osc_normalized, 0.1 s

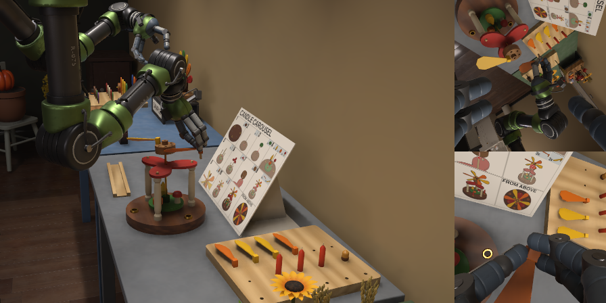R 475 -209 256, 30 -44 -85, -23 -90 38, 2, tips 0 -10 145, 12 6 145, -12 11 147. L 623 129 449, -31 -72 -62, 49 -68 55, 70, tips 0 44 145, 12 -43 146, -12 -43 146. Base. Camera -493 -1123 685, 73 61 -32, 65 -76 3

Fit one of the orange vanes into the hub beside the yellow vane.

[-0.025, 0.106, 0.035, -0.003, 0.003, 0.109, 1.00, 0.000, 0.000, 0.000, 0.000, 0.000, 0.000, 0.000, 0.000, 0.000, 0.000, 0.000, 0.000, 0.000, 0.000, 0.000, -0.11, 0.000, 0.000, 0.000, 0.000, 0.000, 0.000, 0.000, 0.000, 0.000, 0.000, 0.000, 0.000]
